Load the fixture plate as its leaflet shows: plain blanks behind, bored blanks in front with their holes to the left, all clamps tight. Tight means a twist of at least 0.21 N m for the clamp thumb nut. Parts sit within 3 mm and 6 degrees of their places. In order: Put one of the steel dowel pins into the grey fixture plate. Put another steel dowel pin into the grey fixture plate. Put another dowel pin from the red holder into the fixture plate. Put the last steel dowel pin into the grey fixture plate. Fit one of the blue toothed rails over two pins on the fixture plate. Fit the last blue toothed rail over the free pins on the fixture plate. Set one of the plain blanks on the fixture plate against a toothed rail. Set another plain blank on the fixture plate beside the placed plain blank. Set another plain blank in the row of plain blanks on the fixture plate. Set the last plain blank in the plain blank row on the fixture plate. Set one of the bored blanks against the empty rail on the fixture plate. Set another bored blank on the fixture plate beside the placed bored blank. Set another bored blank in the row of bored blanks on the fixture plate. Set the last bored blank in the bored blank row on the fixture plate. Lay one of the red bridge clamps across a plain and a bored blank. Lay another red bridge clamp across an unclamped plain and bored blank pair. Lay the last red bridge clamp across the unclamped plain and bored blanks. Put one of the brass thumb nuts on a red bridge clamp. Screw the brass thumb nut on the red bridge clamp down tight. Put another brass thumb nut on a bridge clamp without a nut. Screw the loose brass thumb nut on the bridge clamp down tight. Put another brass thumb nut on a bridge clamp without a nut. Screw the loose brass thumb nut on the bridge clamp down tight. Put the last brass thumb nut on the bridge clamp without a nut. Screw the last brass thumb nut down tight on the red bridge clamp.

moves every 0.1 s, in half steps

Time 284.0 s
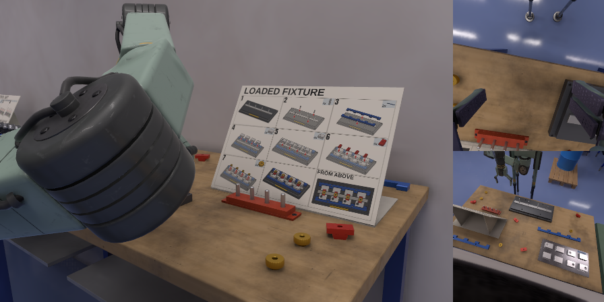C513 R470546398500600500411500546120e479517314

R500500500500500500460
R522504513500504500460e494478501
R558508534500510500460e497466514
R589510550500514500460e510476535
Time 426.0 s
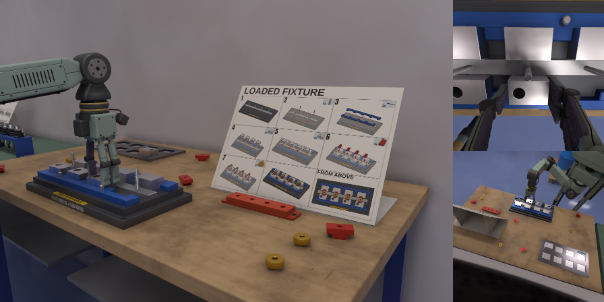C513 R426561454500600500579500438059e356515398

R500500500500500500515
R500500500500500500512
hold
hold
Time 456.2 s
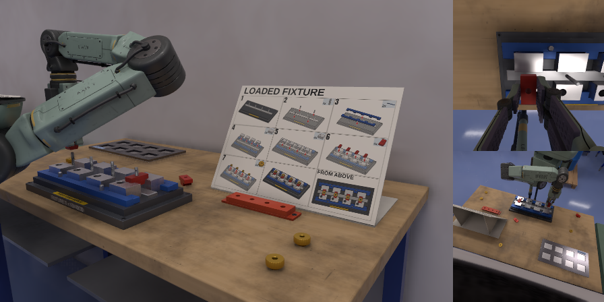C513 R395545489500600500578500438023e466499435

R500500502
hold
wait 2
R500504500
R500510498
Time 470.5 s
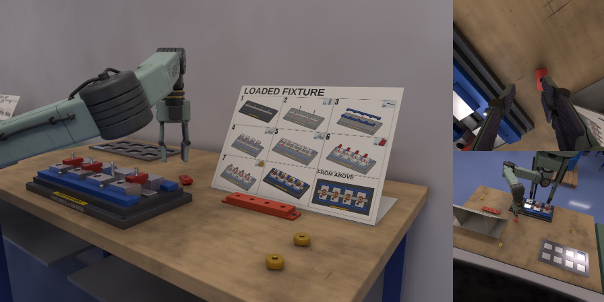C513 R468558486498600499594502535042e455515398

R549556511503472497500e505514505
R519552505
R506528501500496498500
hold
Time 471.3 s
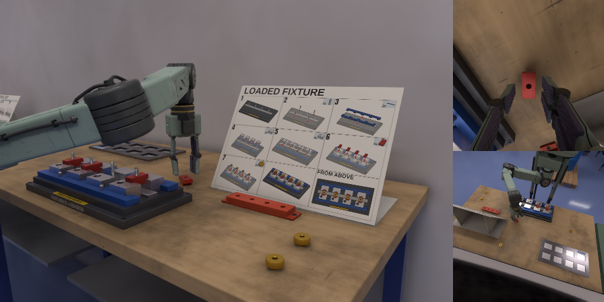C513 R472567487500600500590500543042e456518399

R502524500
R500520500500500500486
R500514500
R500508500
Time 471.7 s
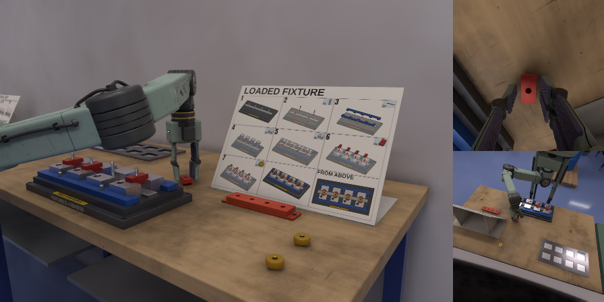C513 R472571487500600500590500543033e457520399

R500504500
hold
hold
R500500500500500500472
hold
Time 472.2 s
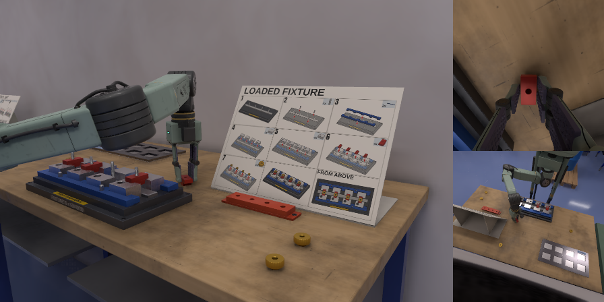C513 R472571487500600500590500543027e457520399

hold
hold
hold
hold
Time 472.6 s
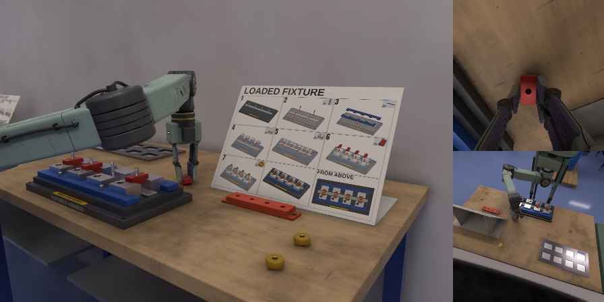C513 R472571487500600500590500543023e457520399

R500492500
R500478500
R500462500
R500450500
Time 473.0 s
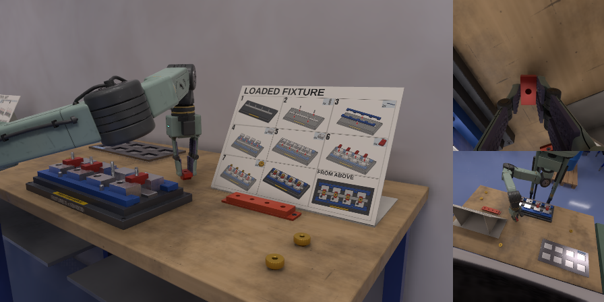C513 R472567487500600500590500543023e456518399

R500454500
R500476500
hold
hold
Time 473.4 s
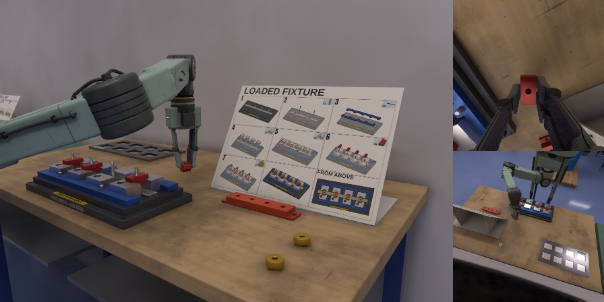C513 R472561487500600500590500543023e456515400

hold
R475484484500520500500
R447470465500542500500
R425456450500558498500
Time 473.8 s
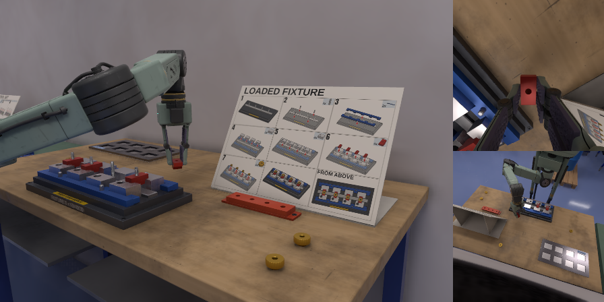C513 R465557482500600500597500524023e454513396

R417452444500564500500
R415452443500568502500
R413454443500568502500
R409456442500570502500e461472446
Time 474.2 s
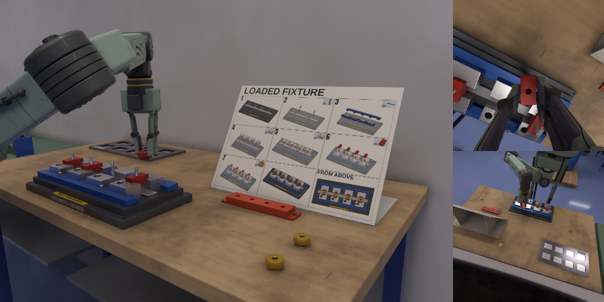C513 R446547470501600500597499475023e445502383

R409460442500570502500e473496450
R424474449499560504500e482508461
R441486462499548504500e488510473
R468502478500528502500e497512487
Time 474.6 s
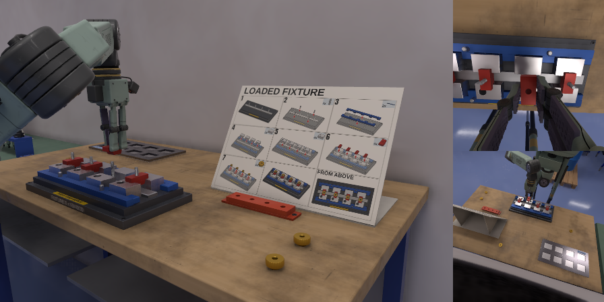C513 R432542461501600501581500441023e440502373

R489516493
R498514500
R500504500
hold
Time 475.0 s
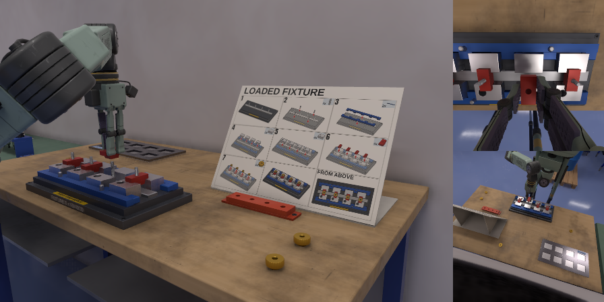C513 R431545460500600500578500438023e440504373

hold
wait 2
R500506500
R502512500
R502518500
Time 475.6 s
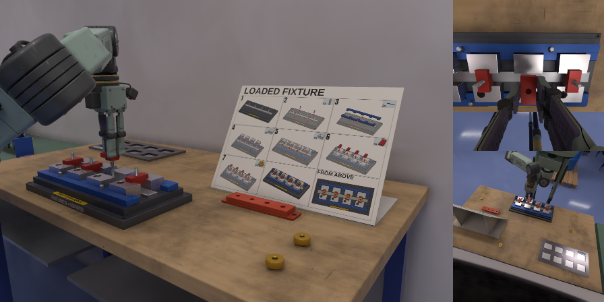C513 R431546461500600500578500438023e440504372

R500522498
R499532498
R500540500
R500538500
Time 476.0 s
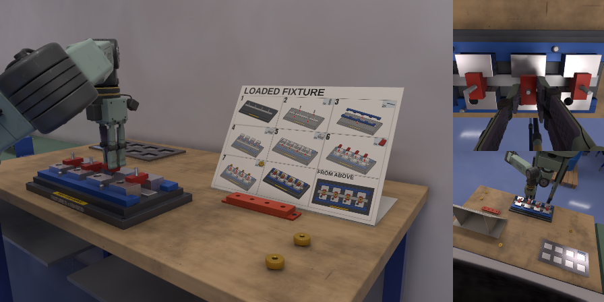C513 R431554460500600500578500438023e441507372

R500526500
R500516500500500500500
R500510500
hold
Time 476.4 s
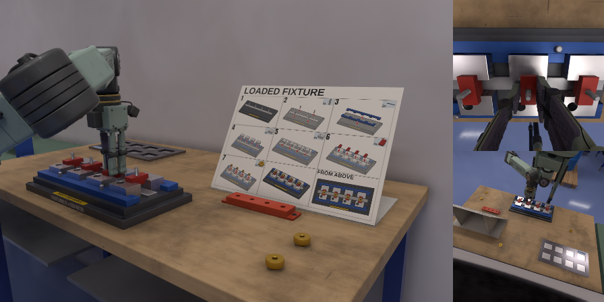C513 R431557460500600500578500438023e442509371

hold
R500502500500500500515
R500502500500500500514
hold
hold
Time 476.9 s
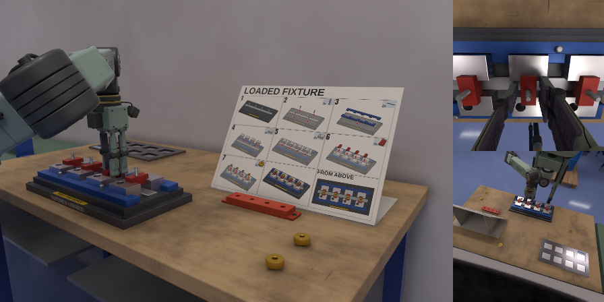C513 R431557460500600500579500438037e442509371

hold
hold
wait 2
R500496500
R500494500
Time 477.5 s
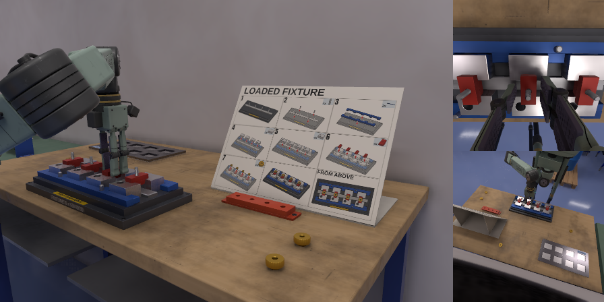C513 R431557460500600500578500438038e442509371

R500474500
R502444499
R516436485500500500510
R537454465500498500500
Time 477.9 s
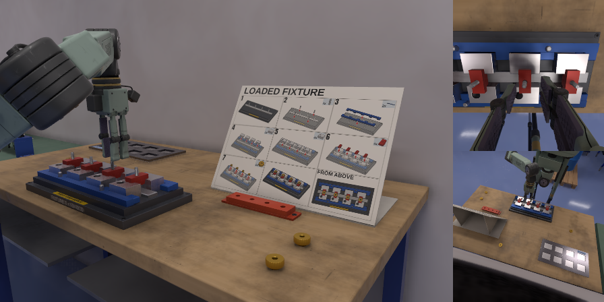C513 R432548459500600500578500438038e440506371

R560482444500496500500
R581500425498496500500e461522438
R592510415498494500500e448508434
R597512410498494500500e441498437
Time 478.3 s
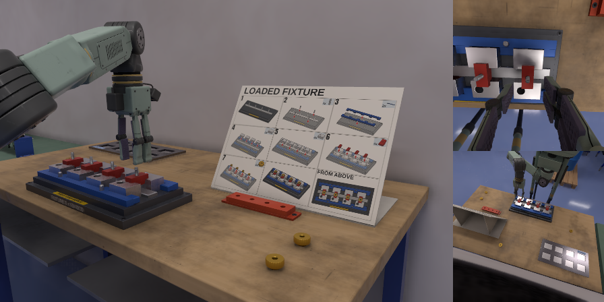C513 R448546444500600500581500441048e432510359

R595514411500494500500e456510453
R595516411500494500500e458502461
R597518410499494498500e466500471
R597518412499494498500
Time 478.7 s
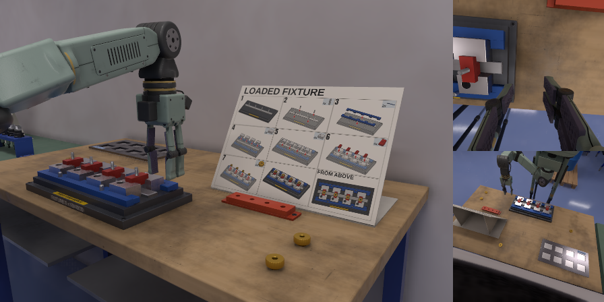C513 R471550423499600500583501445048e424511350

R596520414e486504489
R596522414499496498500e487494493
R597520410499494498500e499502498
R597520410499494498500
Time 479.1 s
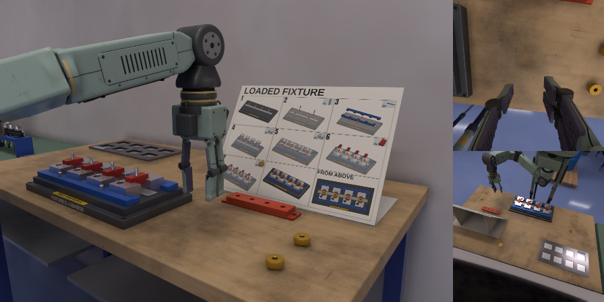C513 R491554404499600501585501448048e422512349

R597520412499494498500
R597522412499494498500
R593522417499494498500
R590524420499496498500
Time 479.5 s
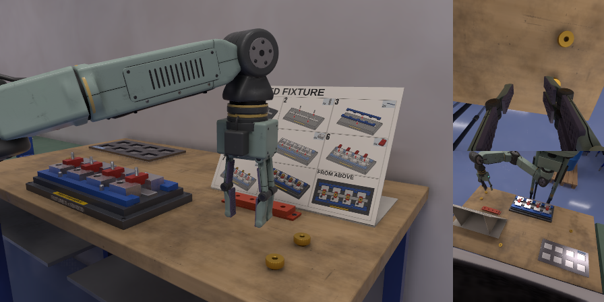C513 R511558386499600501587501451048e428516352

R572534437499496498500
R541550464
R520546486
R507526496
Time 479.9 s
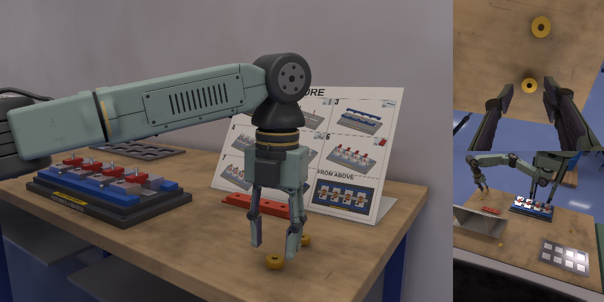C513 R519567378499600500588501452048e433521355

hold
hold
hold
R500514500
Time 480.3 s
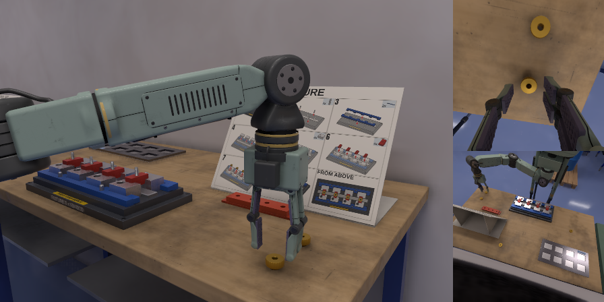C513 R519567378500600500588500452048e433521354

R500528498
R500530498
R500522500500500500484
R500514500
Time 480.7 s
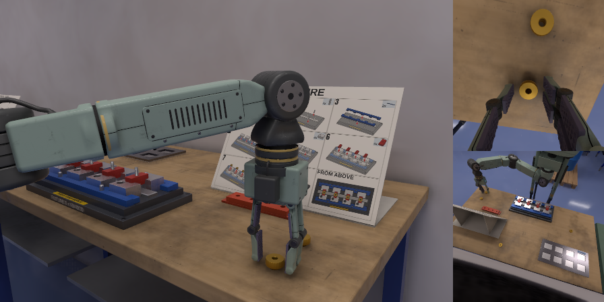C513 R518572378500600500588500452046e433524353

R500508500
R500504500
R500502502500500500467
hold
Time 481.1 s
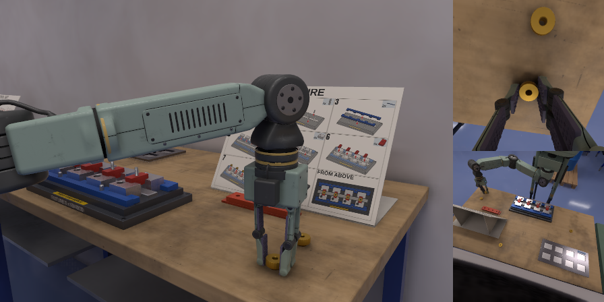C513 R518573378500600500588500452028e432525353

hold
R500500500
R500498500
R500484500
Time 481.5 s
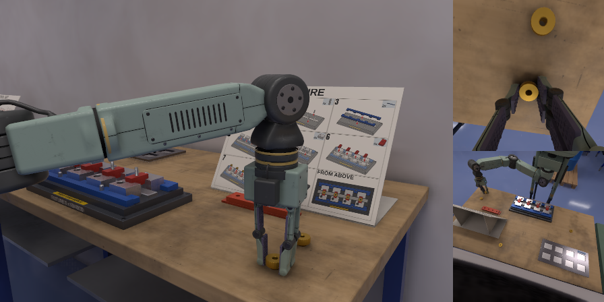C513 R518573378500600500588500452028e432525353

R500470500
R500454500
R500450500
R500466500
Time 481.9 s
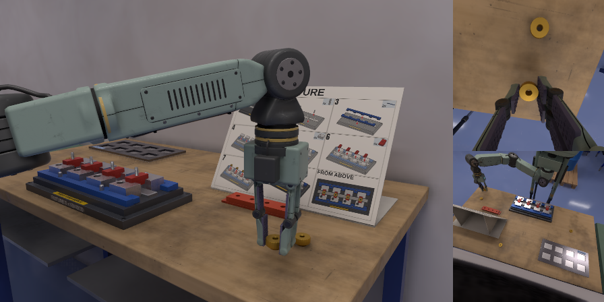C513 R518564378500600500588500452028e433520355

R500486500
hold
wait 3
R500502498
hold
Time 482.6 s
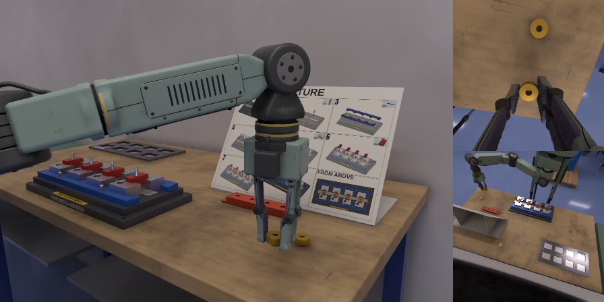C513 R519563378500600500588500452028e433520355

hold
hold
R477492521500470500500
R455486545500438500500
R439482558500420500500
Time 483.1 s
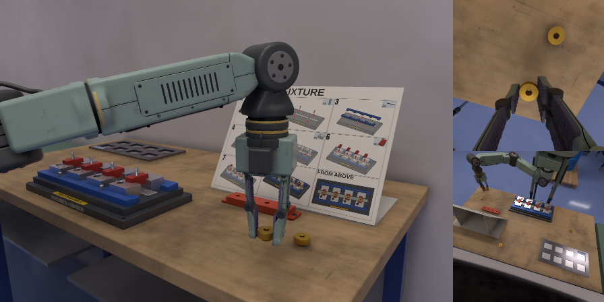C513 R514562383500600500596499473028e430519353

R434480563500412500500e474482481
R431480568500408500500e473474485
R431478568501406502500e478482489
R428478570501406502500
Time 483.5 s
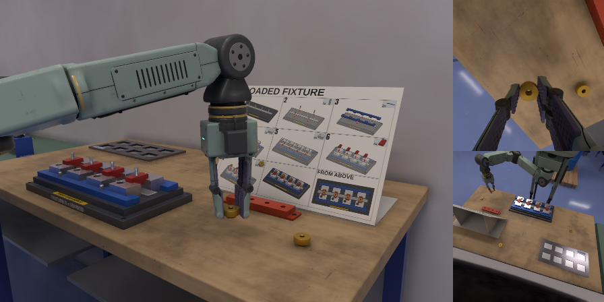C513 R500558396501600500593499538028e424515349

R431478568501406502500
R431480568500406502500e488476499
R431480568500406502500e493474504
R431480568500408502500e501492504
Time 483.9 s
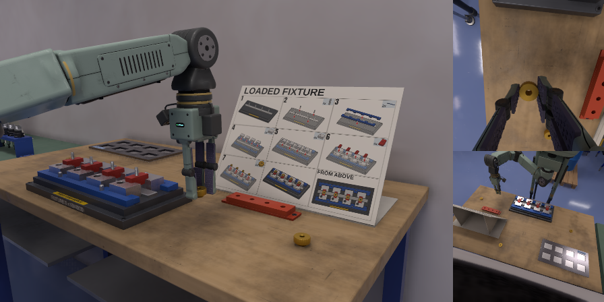C513 R485554411501600499548500588028e422512348

R431480568501408502500e513508507
R431480568501406502500e506486510
R431480568501406502500e507478514
R429478568500406502500
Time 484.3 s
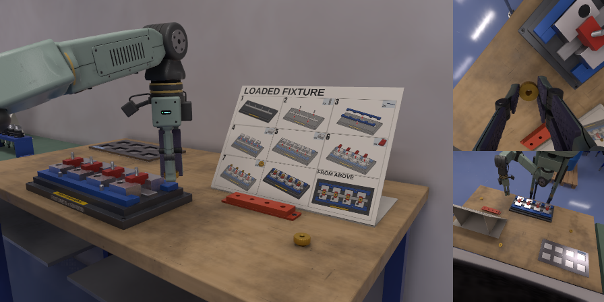C513 R470549425500600500482500598028e423510350

R430478570500406502500
R430480570500406502500
R431480568501408502500e543510537
R439484558501420502500
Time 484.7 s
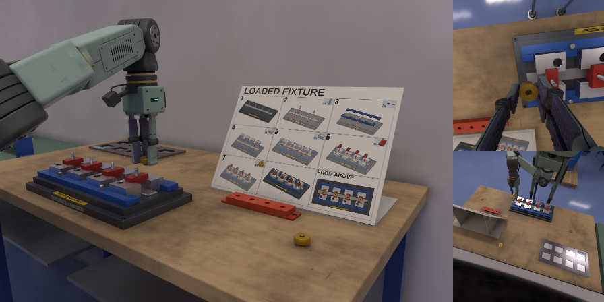C513 R456545439500600500424500565028e432512357

R450488546500434500500
R473502529500462500500
R489514512
R500514502501498502500
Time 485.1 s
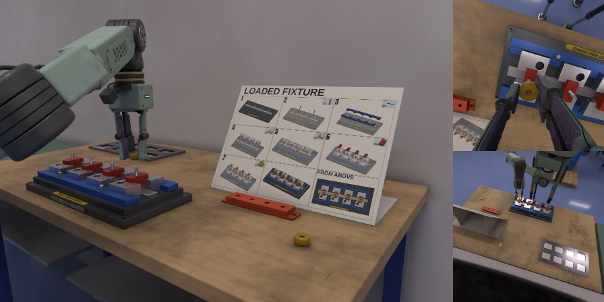C513 R449545446500600500408500539028e437514362

hold
hold
hold
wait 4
R500506502
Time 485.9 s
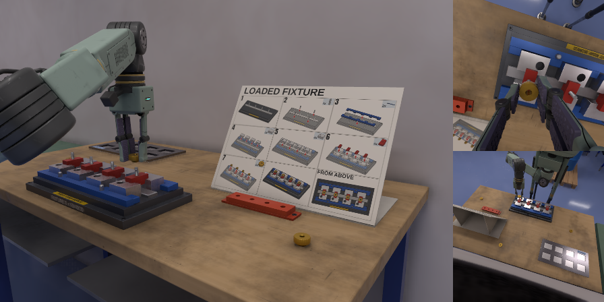C513 R449546446499600500408499538028e437515361

R500514502
R500520502
R500522500
R500522500
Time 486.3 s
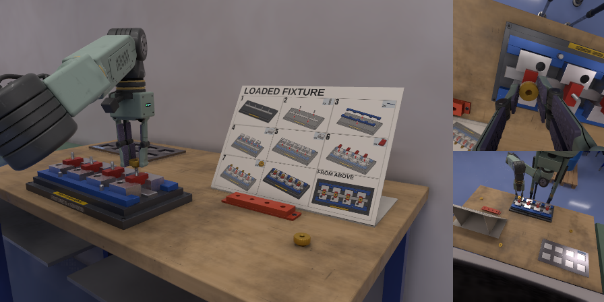C513 R449550446499600500408499538028e437517361

R500518500e497502495
R500512500e497498497
R500510500
hold
